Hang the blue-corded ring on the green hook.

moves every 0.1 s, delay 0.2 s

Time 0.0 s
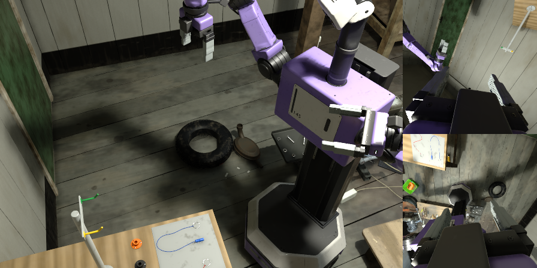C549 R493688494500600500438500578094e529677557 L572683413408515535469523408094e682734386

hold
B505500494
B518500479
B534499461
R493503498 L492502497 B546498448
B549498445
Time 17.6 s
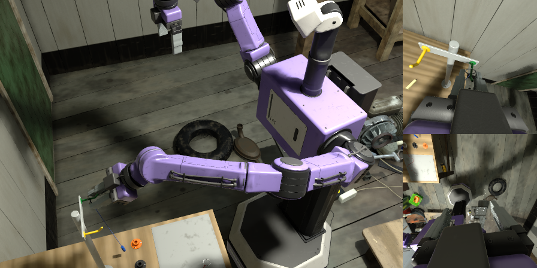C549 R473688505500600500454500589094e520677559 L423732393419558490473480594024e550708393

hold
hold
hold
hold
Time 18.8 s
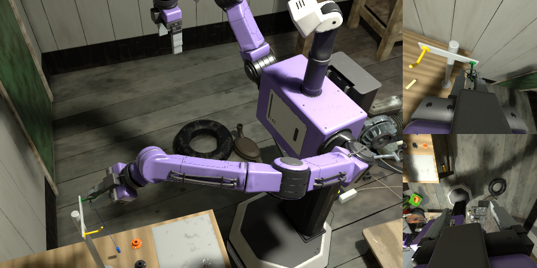C549 R473688505500600500454500589094e520677559 L423732393419558490473480594024e550708393

hold
hold
hold
hold
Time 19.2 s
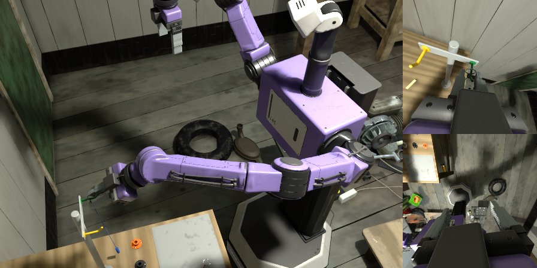C549 R473688505500600500454500589094e520677559 L423732393419558490473480594024e550708393

hold
hold
hold
hold
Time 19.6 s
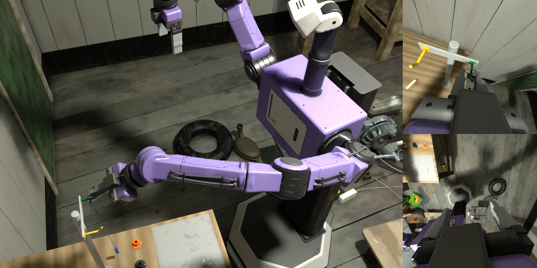C549 R473688505500600500454500589094e520677559 L423732393419558490473480594024e550708393

hold
hold
hold
hold
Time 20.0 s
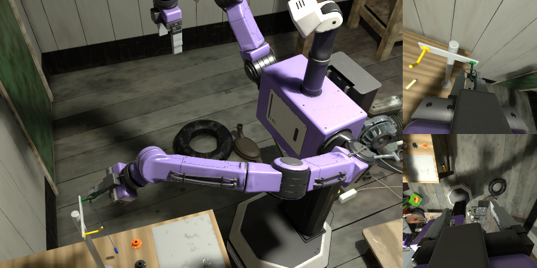C549 R473688505500600500454500589094e520677559 L423732393419558490473480594024e550708393

hold
hold
L500500500500500500518
hold
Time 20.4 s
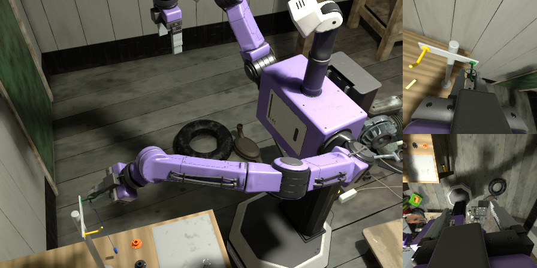C549 R473688505500600500454500589094e520677559 L423732393419558490473480594024e550708393

hold
hold
L503500500500500499500
L508500502500500497500
